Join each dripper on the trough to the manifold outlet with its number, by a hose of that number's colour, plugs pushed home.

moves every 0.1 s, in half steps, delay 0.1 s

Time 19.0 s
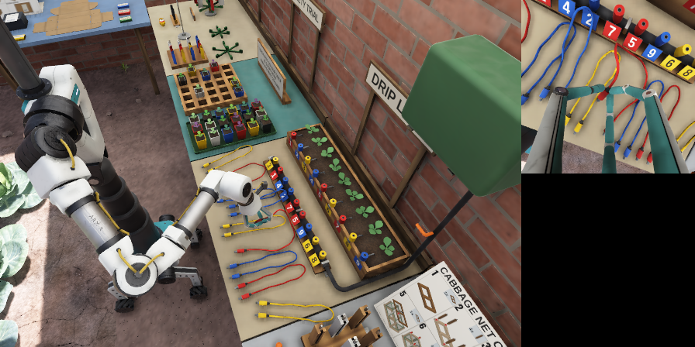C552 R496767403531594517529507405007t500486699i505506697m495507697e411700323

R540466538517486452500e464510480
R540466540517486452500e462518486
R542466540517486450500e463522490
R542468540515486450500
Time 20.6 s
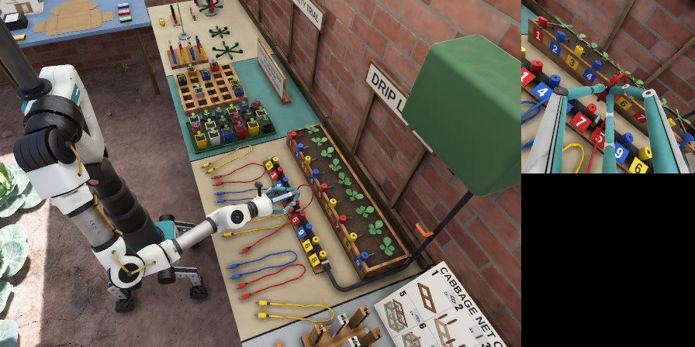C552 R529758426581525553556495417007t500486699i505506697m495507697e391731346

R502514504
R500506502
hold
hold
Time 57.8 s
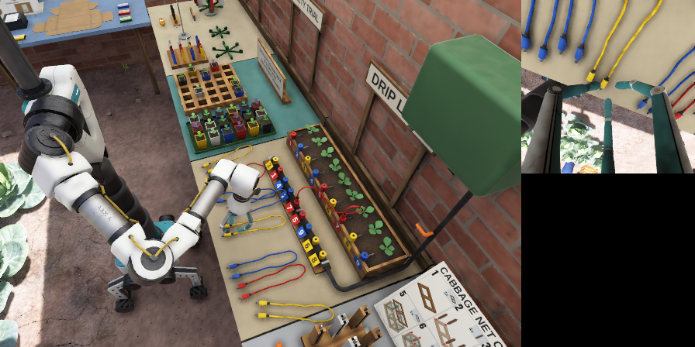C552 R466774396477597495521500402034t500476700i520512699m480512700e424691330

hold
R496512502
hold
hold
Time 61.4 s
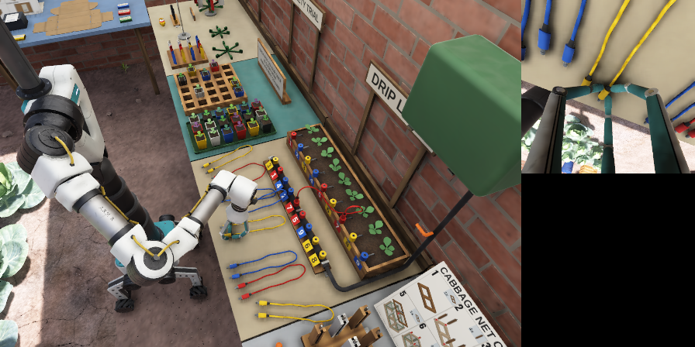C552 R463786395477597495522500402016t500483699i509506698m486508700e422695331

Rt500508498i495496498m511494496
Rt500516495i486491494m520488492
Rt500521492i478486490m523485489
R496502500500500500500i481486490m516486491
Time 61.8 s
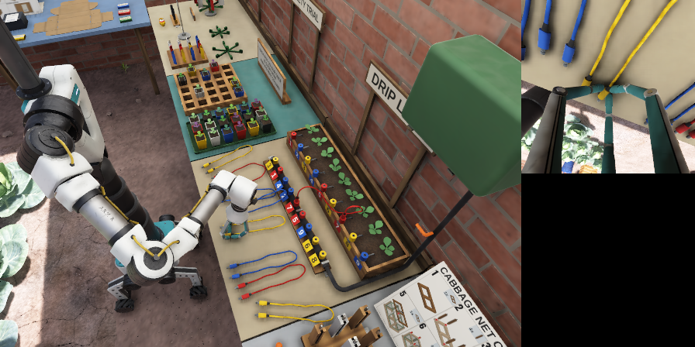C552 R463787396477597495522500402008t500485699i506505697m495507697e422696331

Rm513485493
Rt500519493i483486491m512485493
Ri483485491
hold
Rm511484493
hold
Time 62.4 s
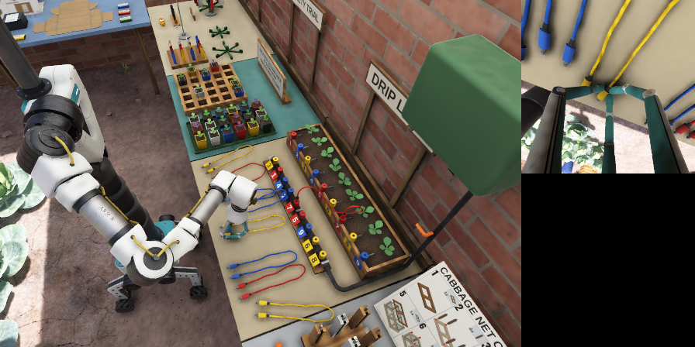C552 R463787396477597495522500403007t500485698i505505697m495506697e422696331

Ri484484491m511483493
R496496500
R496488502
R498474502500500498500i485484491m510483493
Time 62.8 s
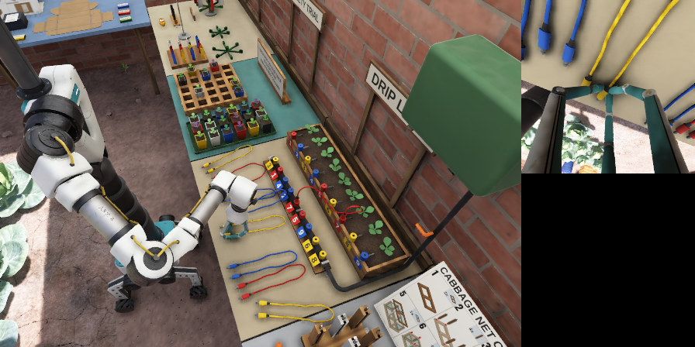C552 R463787395477597495522500403007t500484699i505504697m494505697e422695331

R504456500501500494500t500518494i486490493m516489492
R520446496503498486500t500515495i490493495m513492494
R535444490505496475500
R553448486508494465500i489492495
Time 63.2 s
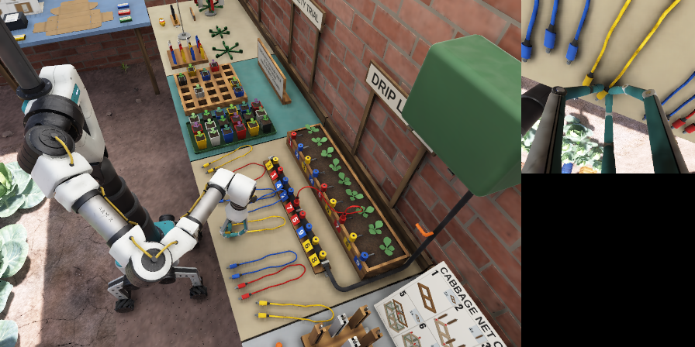C552 R465781395481598496523500403007t500484699i505505697m495506697e421693328

R566452481512494457500
R572456480513494452500
R576458478513492450500
R576460480513492448500
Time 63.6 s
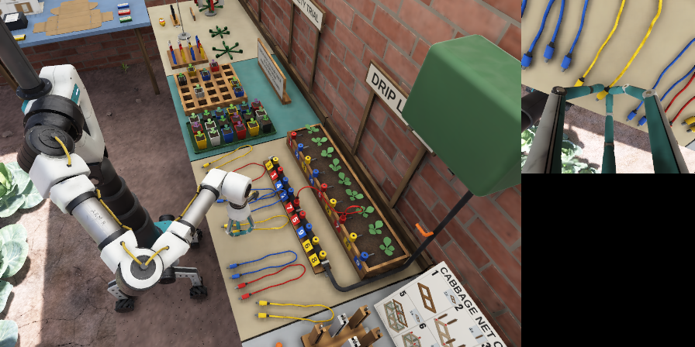C552 R476774393502600501526501403007t500485698i505505697m495506697e416689321

R578462478513492448500
R578462480515492448500
R578464478515492448500e453480457
R578464480515492446500e456482460
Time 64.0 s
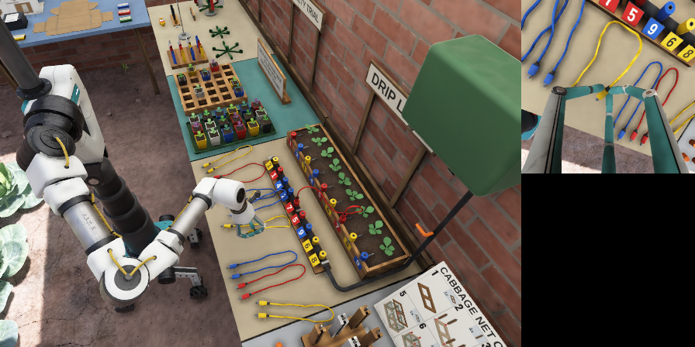C552 R491769390528595509530500405007t500485698i505505697m495506697e410687314

R578464478513492446500t500515495i488490494m513490494
R578464478513492446500t500514496i489491495m512490495
R580466480513492448500
R580466478515492446500
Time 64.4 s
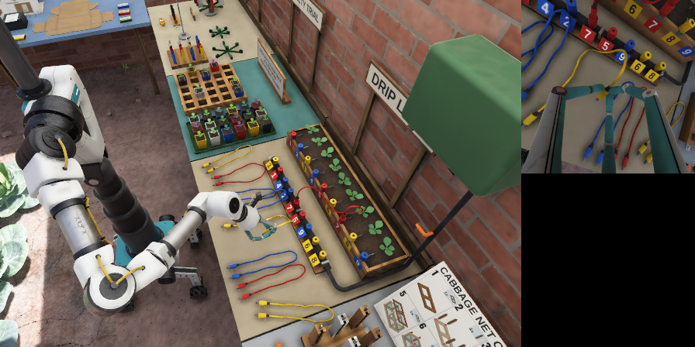C552 R505763387553583517533498406007t500485699i505505697m495506697e404685309

R580468480515492446500
R580470480515492446500t500515495i487491494m512489494
R581476484513492448500t500518494i484489492m515488492e460572518
R583484487513492448500t500515495i487491494m512489494e454612543
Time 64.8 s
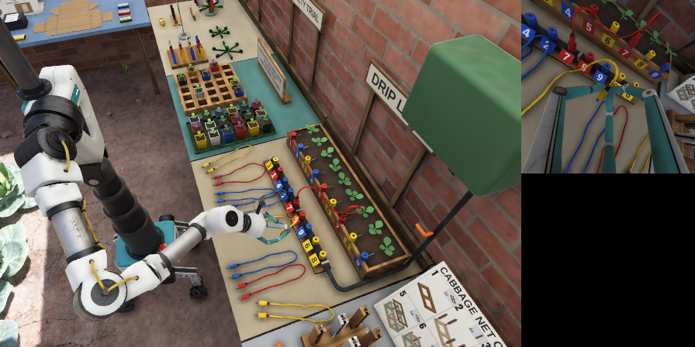C552 R519757384572564525536496407007t500485699i505505697m495506697e399690309

R586496491513492448500t500517494i484489492m515488492e447650574
R585510489513494448500t500519493i482488491m517486491
R583520487513494450500t500520493i481487490m518486490
R571532489510496457500
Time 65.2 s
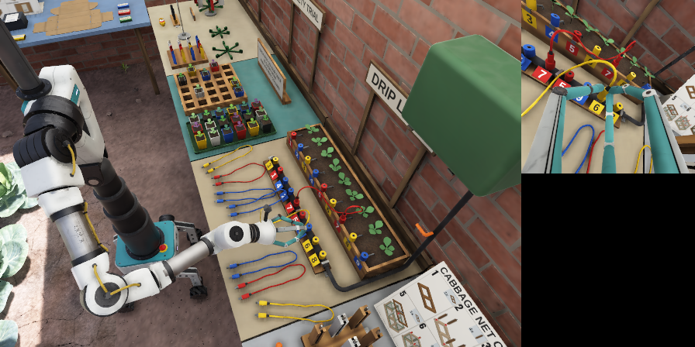C552 R534754384585541533539493408007t500485699i505505697m496506697e392713321

R554540494509498469500
R532540499506500479500
R518532502
R508522503t500514496i488492495m510490495
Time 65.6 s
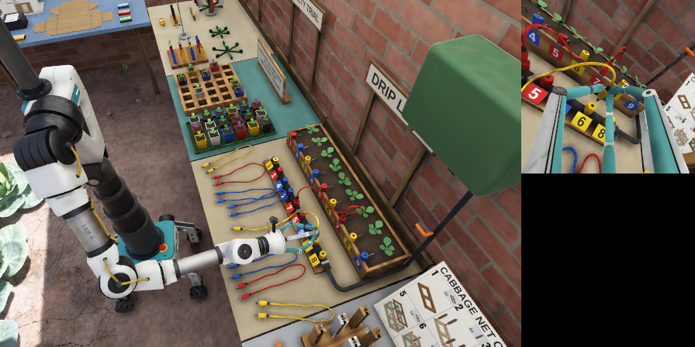C552 R543759383590525536540490409007t500485699i505505697m496506697e391727338

hold
hold
R498498502t500514495
hold
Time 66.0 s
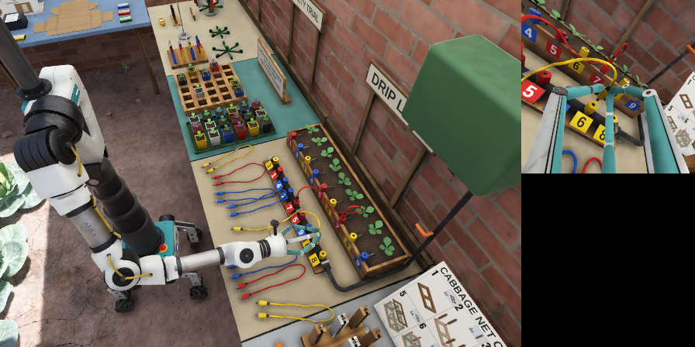C552 R544761383590523536539490408007t500485699i505505697m495506697e391729341

hold
R496500502t500518494i483489492m515487492
R496506502i482488491m516486492
R496514502498498498500t500519493m516486491
R496520502
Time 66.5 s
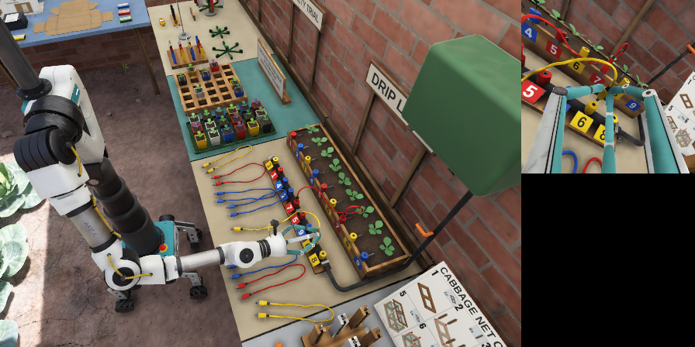C552 R544762383590523536539490408007t500485699i505505697m496506697e390729341

R496522502
R496522500
R496522500
R498524498
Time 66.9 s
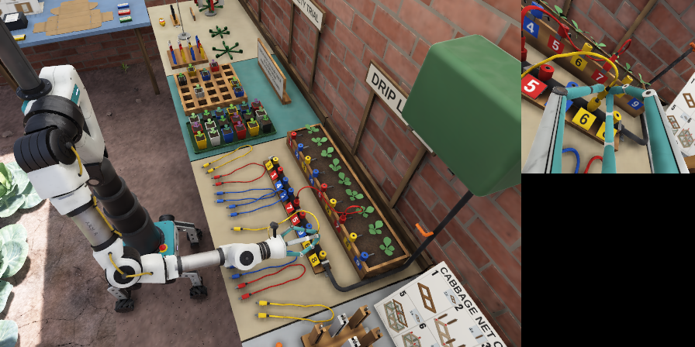C552 R544766383590523537540489409007t500485699i505505697m496506697e390731344

R498528498
R498534496t500521492i478486488m518483490
R498536496t500523491i474484486m521482488
R495540494t500526489i471482483m523480486
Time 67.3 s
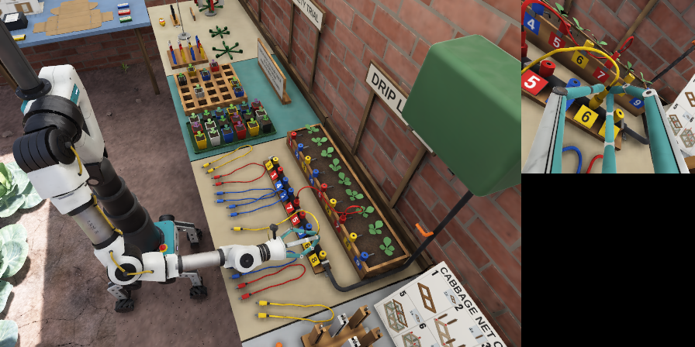C552 R544768383590522537540489409007t500485698i506505697m497506697e391732347

R495540490i470483483m521480486
R497540488i472483485m523481486
R497534488
R497532486
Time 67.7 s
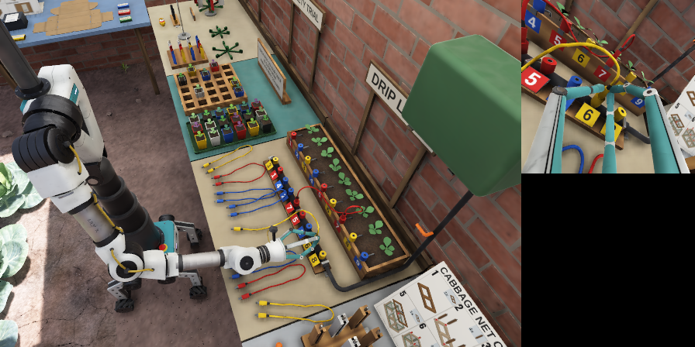C552 R544770383590521538540489409007t500486698i509505698m500506696e391732348

hold
hold
hold
R497520492
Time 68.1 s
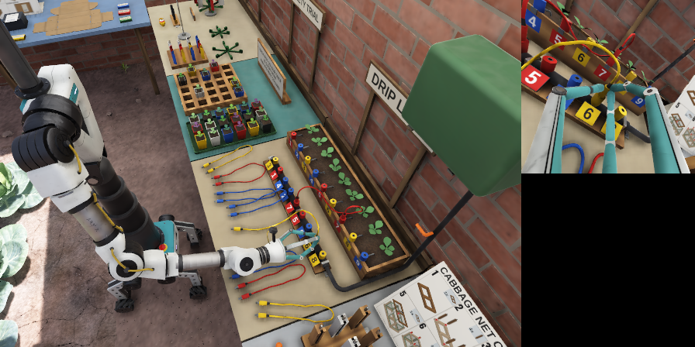C552 R544770383590520538541490409008t500485698i510504698m502505696e391732348

R498512496t500520493i475487489m515487491
R498504500t500507498i491496497m505495497
R498498502t500499500i501500500m499500500
R498496502t500499500i501501500m499501500
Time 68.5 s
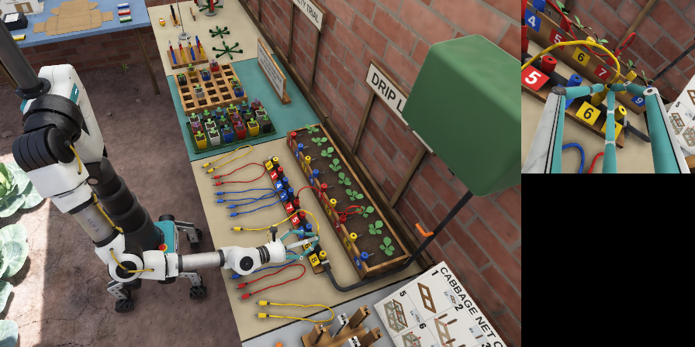C552 R543770382590522537540490409011t500483698i512505699m502506696e391732347

R498494504t500499500i500501500m498501500
Rt500499499i500501499m497501500
Rt500495500i505503500m492503501
Rt500491501i508506501m484505503
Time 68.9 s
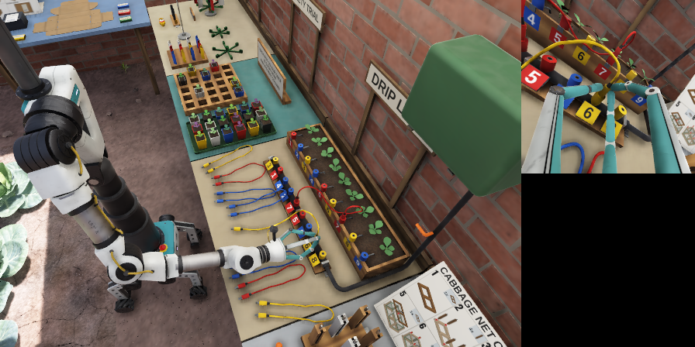C552 R544770382590523537540489409016t500480698i514507698m497508696e391732346

Rt500494501i506505501m485504503
Rt500499501m489502502
Rt500503500
R496496500
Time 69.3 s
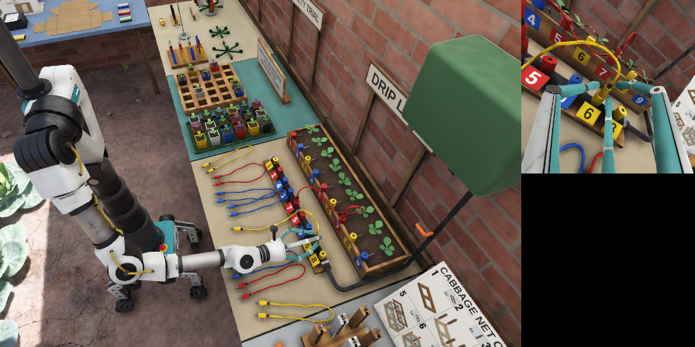C552 R544770383590523537540489409033t500475699i520511699m481511699e390732346

R490494497t500501500m498501500
R479490492
R460484486500500504500m499500500
R446474481499502508500
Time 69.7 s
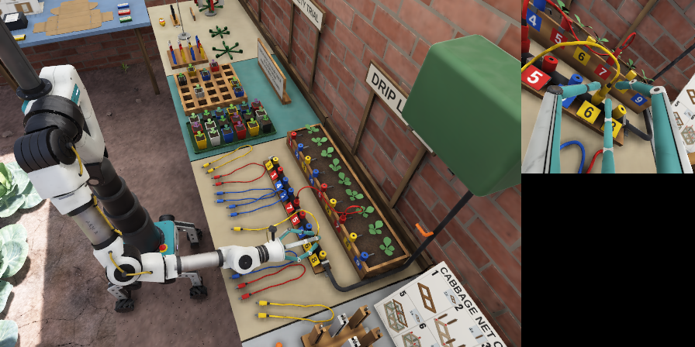C552 R541769382590523537540489409034t500476699i520511699m480512699e388732344

R440460480498504518500
R438450482497508528500
R439446490496510539500
R436450503495512545500
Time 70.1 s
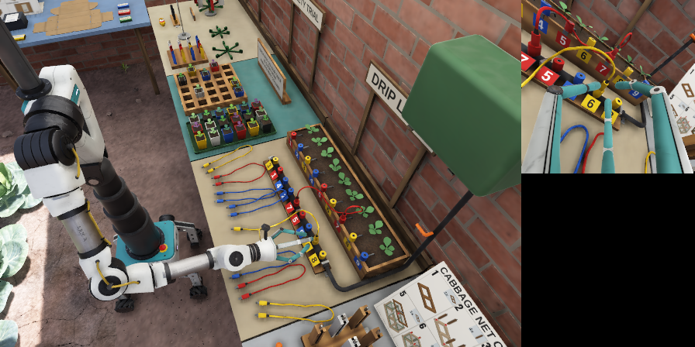C552 R533763378588534533538493408034t500476699i520511699m480512699e384722327

R433460515493514549500
R430468525493514551500
R429474531493514553500
R427476534493514553500
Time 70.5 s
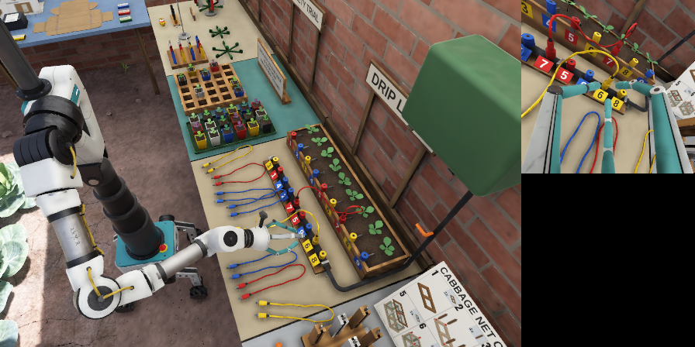C552 R523759380578556526532499405034t500476699i520511699m480512699e391703313

R427476536493514553500
R427476538493514553500
R430476539493512553500
R432476539493512553500
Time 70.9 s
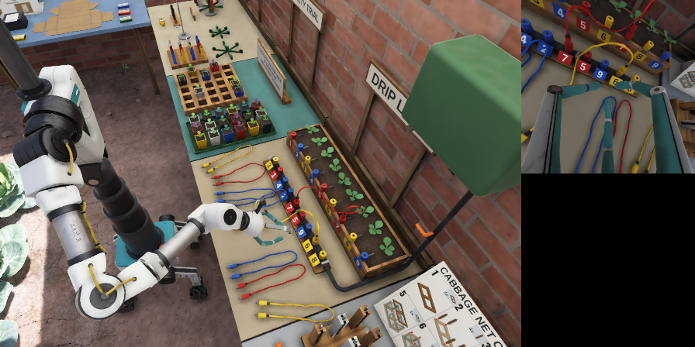C552 R511757385562576518524503403034t500476699i520511699m480512699e398695311

R434476541493512553500
R434480539491512551500
R435488537491514551500
R437500537493514551500
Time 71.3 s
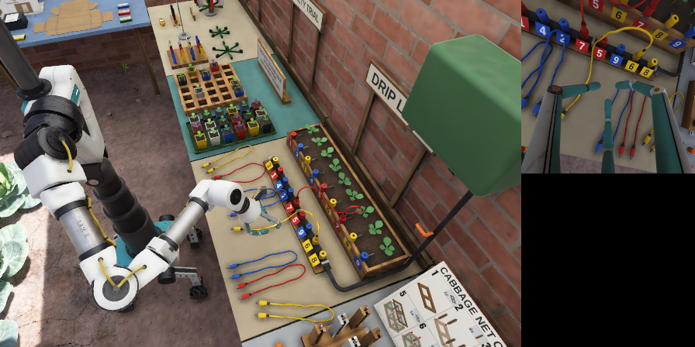C552 R500756390540591511516505401034t500476699i520511699m480512699e407694316

R441514536493514551500
R445526534493514551500
R445534534493514551500
R445536534493514551500e552506553
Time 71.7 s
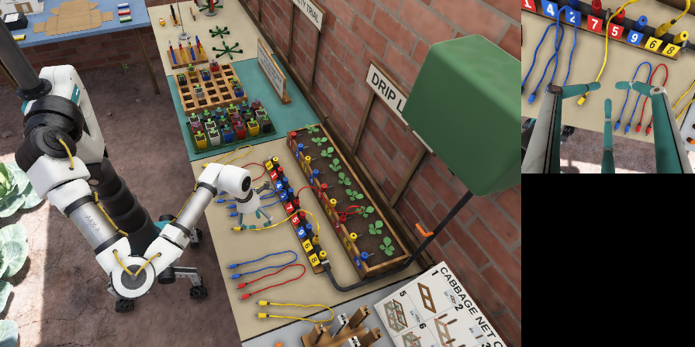C552 R489760395515599506507505400034t500476699i520511699m480512699e415697325

R447538532493514551500e550502553
R447538532493514551500
R451544529495512547500
R454548525494512541500
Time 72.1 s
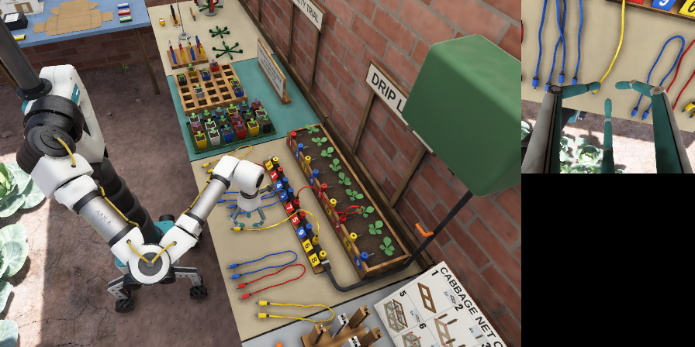C552 R480766399489599502499502400034t500476699i520511699m480512699e422698333

R464554518497508528500
R473556513498506518500
R483550508
R490540503
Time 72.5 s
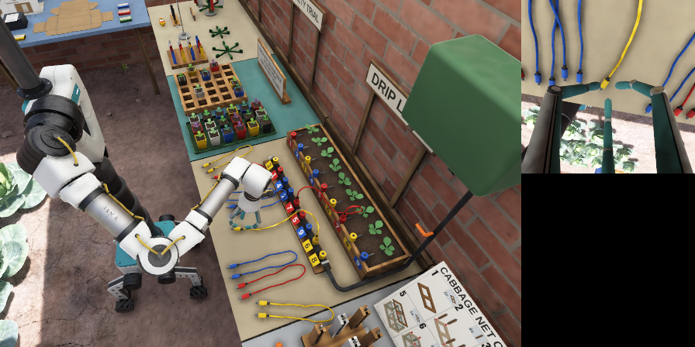C552 R474775401476597501495500400034t500476699i520511699m480512699e424702338

hold
hold
R496502502
hold
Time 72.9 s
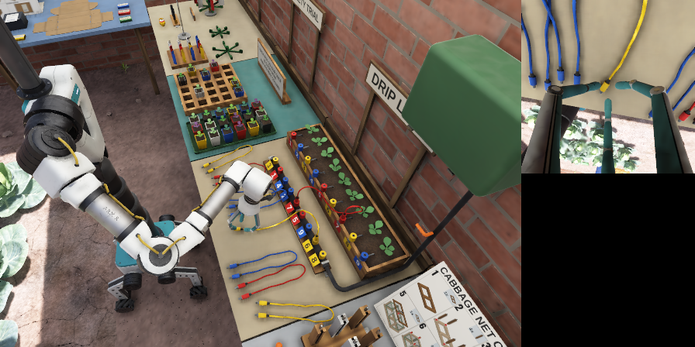C552 R474778401475597501494500400034t500476699i520511699m480512699e423703339

R498498502
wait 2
R496504502
R494512503500498498500
R492524501
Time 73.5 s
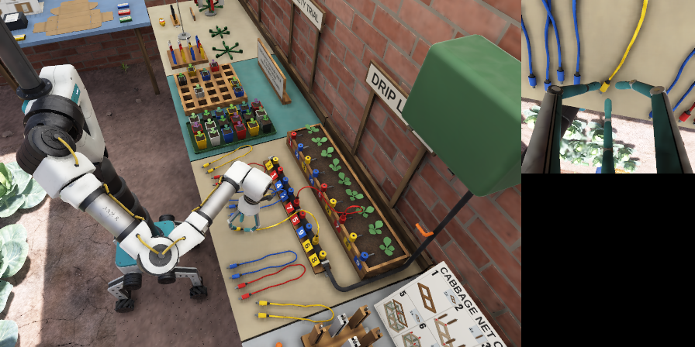C552 R474779401476597501495500400034t500476699i520511699m480512699e423703339

R490534501
R488536501500498498500
R488536501
R490528501
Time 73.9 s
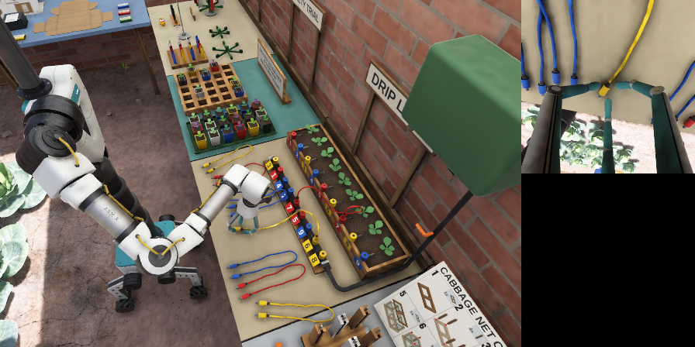C552 R472784401476597501496500400034t500476699i520511699m480512699e421705339

R492520501
hold
hold
Rt500502500i501500502m502499500
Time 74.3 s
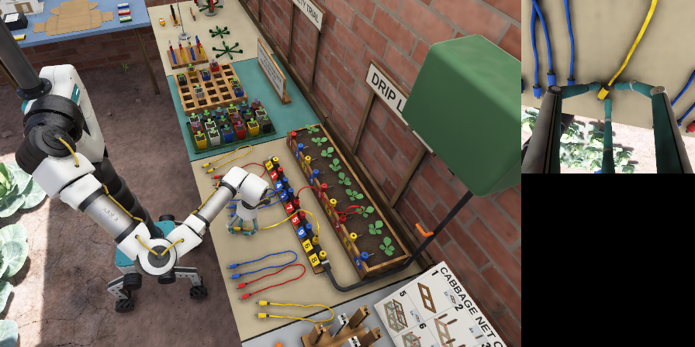C552 R472786401477597501496500400033t500477699i518511698m480512699e421706339

Rt500505500i499499502m504498500
hold
Rt500505500i499499501m504498500
Rt500505500i499499501m504498500
Rt500505500i499499502m504498500
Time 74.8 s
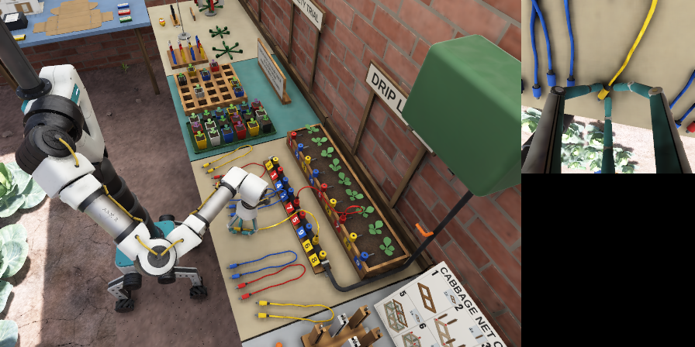C552 R472786401477597501496500400021t500484699i514509697m485509699e421706339

Rt500500501m499500500
Rt500499500i500499502m499500500
Ri499499502
Ri499498501
